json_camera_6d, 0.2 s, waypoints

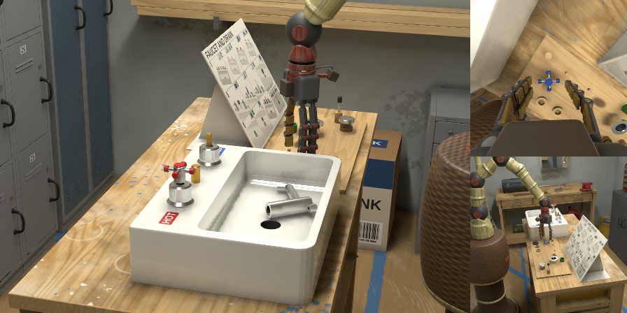R 148 -26 1859, -2 93 37, -40 -35 85, 76. Base. Camera 1606, 2 -93 -37
{"arm": {"position": [0.148, -0.026, 1.859], "rotation": [-0.918, 0.128, -0.375, -0.396, -0.348, 0.850], "gripper": 0.076}, "base": [0.000, 0.000, 0.000]}

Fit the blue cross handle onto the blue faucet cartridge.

{"arm": {"position": [0.149, -0.017, 1.865], "rotation": [-0.922, 0.126, -0.367, -0.388, -0.349, 0.853], "gripper": 0.076}, "base": [0.000, 0.000, 0.000]}
